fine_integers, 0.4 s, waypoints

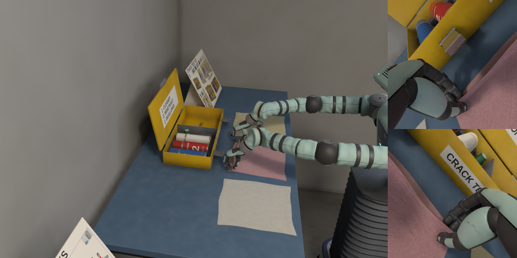R 753 -121 13, 0 0 -100, 100 1 0, 11, tips 12 26 104, 17 51 105, 3 50 105. L 763 117 13, 0 0 -100, -100 -1 0, 7, tips 13 -28 105, 17 -47 106, 3 -49 105. Base. Camera 696 1449 946, 16 -86 -49, -98 -19 2
75264,-12122,1276,22106,22304,28,1144,1213,2608,10434,1734,5066,10513,320,4959,10486,76334,11704,1318,22329,-22091,34,728,1263,-2813,10480,1743,-4683,10571,330,-4919,10544,0,0,0

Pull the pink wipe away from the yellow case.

75316,-12188,992,22115,22302,-8,0,1226,3308,10439,1733,4437,10516,321,4327,10490,76442,11718,952,22315,-22083,-9,20,1262,-3783,10526,1747,-3869,10503,326,-4000,10559,-7,-1,0
